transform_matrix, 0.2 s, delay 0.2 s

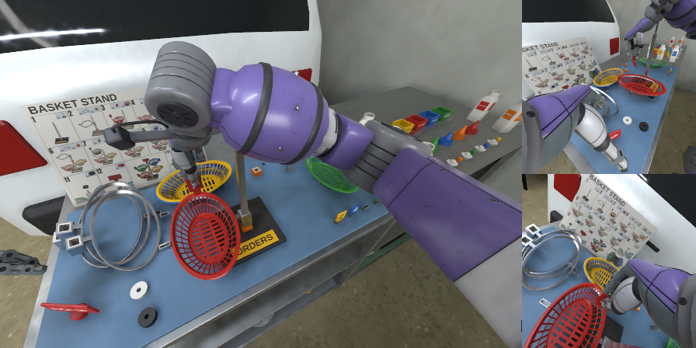R 488 64 984, -11 -4 -99, 94 32 -12, 0, tips 15 40 124, 24 54 125, 6 54 125, -10 42 56. L 315 331 949, -17 -47 -87, -94 35 0, 96, tips 15 12 123, 21 -106 124, 4 -106 125, -13 -107 122. Base. Head -11 44. Camera 181 -16 1272, 71 -14 -69, -19 -98 0
right matrix: -0.324 0.940 -0.110 0.488 0.946 0.321 -0.041 0.064 -0.003 -0.117 -0.993 0.984; gripper: 0.000; thumb: 0.015 0.040 0.124; index: 0.024 0.054 0.125; middle: 0.006 0.054 0.125; ring: -0.010 0.042 0.056
left matrix: -0.301 -0.938 -0.170 0.315 -0.814 0.346 -0.466 0.331 0.496 -0.002 -0.868 0.949; gripper: 0.096; thumb: 0.015 0.012 0.123; index: 0.021 -0.106 0.124; middle: 0.004 -0.106 0.125; ring: -0.013 -0.107 0.122
base: 0.000 0.000 0.000
head: -0.195 0.760

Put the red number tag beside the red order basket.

right matrix: -0.263 0.965 0.015 0.431 0.965 0.262 0.021 0.131 0.016 0.020 -1.000 0.941; gripper: 0.001; thumb: 0.017 0.060 0.116; index: 0.022 0.045 0.122; middle: 0.006 0.045 0.121; ring: -0.010 0.042 0.057
left matrix: -0.301 -0.938 -0.170 0.315 -0.814 0.345 -0.467 0.331 0.497 -0.002 -0.868 0.948
